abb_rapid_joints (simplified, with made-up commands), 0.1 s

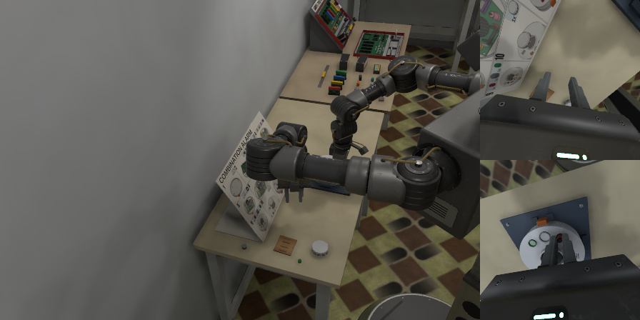R joints 84 -3 -111 74 -69 0 137, 520 -10 66, 0 0 -100, -50 86 0, 11. L joints 89 35 -110 103 -70 -5 118, 497 257 106, 0 0 -100, -63 -78 0, 36. Torso joints 804. Base. Camera -306 984 1227, 64 -41 -65, -60 -79 -9
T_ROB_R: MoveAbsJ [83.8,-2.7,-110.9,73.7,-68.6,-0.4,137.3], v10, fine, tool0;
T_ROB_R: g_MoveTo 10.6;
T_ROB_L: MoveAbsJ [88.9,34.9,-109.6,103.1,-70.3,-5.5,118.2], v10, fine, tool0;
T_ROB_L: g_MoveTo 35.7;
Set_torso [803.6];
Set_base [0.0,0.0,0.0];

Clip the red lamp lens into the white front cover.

T_ROB_R: MoveAbsJ [83.3,-2.8,-111.2,73.2,-68.3,-0.6,136.9], v20, fine, tool0;
T_ROB_R: g_MoveTo 0.1;
